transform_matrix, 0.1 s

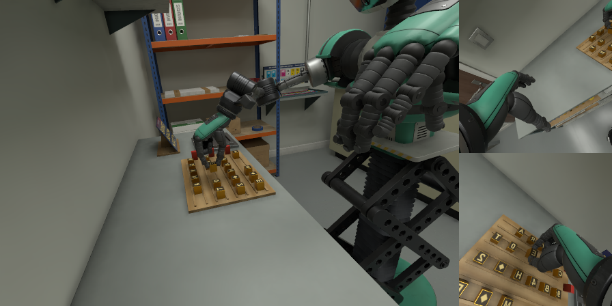R 582 -2 65, 0 0 -100, 100 6 0, 7, tips 15 31 124, 16 60 126, 6 44 69, -10 40 61, -21 40 55. L 402 360 234, 0 0 -100, -100 0 0, 96, tips 15 12 123, 21 -106 124, 4 -106 125, -12 -107 122, -28 -104 102. Camera 623 563 317, -15 -91 -37, -98 19 -8
right matrix: -0.057 0.998 0.000 0.582 0.998 0.057 0.001 -0.002 0.001 0.000 -1.000 0.065; gripper: 0.007; thumb: 0.015 0.031 0.124; index: 0.016 0.060 0.126; middle: 0.006 0.044 0.069; ring: -0.010 0.040 0.061; little: -0.021 0.040 0.055
left matrix: 0.001 -1.000 -0.005 0.402 -1.000 -0.001 -0.003 0.360 0.003 0.005 -1.000 0.234; gripper: 0.096; thumb: 0.015 0.012 0.123; index: 0.021 -0.106 0.124; middle: 0.004 -0.106 0.125; ring: -0.012 -0.107 0.122; little: -0.028 -0.104 0.102

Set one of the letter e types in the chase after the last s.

right matrix: -0.057 0.998 -0.001 0.582 0.998 0.057 0.000 -0.027 0.000 -0.001 -1.000 0.091; gripper: 0.000; thumb: 0.016 0.049 0.118; index: 0.019 0.042 0.119; middle: 0.006 0.044 0.067; ring: -0.010 0.040 0.059; little: -0.021 0.039 0.054
left matrix: 0.001 -1.000 -0.004 0.402 -1.000 -0.001 -0.003 0.360 0.003 0.004 -1.000 0.234
